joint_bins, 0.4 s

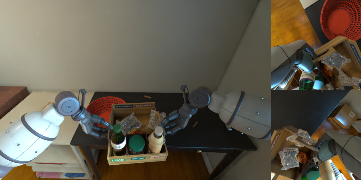R joints 79 51 -80 111 93 -72 132, 573 -65 1003, -21 85 -48, 9 -47 -88, 4, tips 21 53 151, 29 75 154, 6 78 154. L joints 25 49 -14 126 72 -94 145, 518 197 1007, 19 -86 -47, 11 -46 88, 6, tips 21 -49 152, 29 -74 153, 5 -76 153. Torso joints 546. Base. Head 8 36. Camera 146 13 1541, 80 11 -59, 14 -99 0

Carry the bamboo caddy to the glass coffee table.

128 128 128 128 128 128 128 0 128 128 128 128 128 128 128 128 128 128 128 128 128 128 128 128 1 128 128 128 128 128 128 128 128 128 128 124 128 129 128 128
